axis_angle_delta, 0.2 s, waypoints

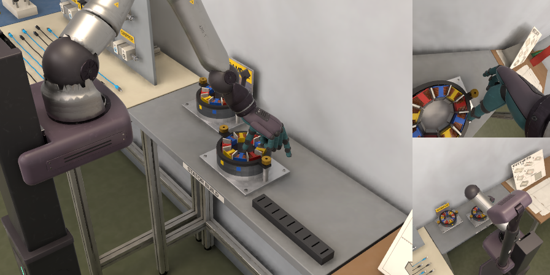R 492 -149 965, 0 0 -100, 59 -80 0, 72, tips 15 -13 123, 15 105 124, 6 43 75, -10 40 66, -22 39 59. Base. Camera -268 -969 1806, 46 67 -58, 81 -58 -2

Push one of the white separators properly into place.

position: 0.4 0.8 -0.1; rotation: -0.01 0.02 -1.00 3.3; gripper: 6.3; thumb: 0.0 0.8 0.2; index: 0.0 -1.2 0.1; middle: 0.0 0.0 0.0; ring: 0.0 0.0 0.0; little: 0.0 0.0 -0.1
base: 0.0 0.0 0.0
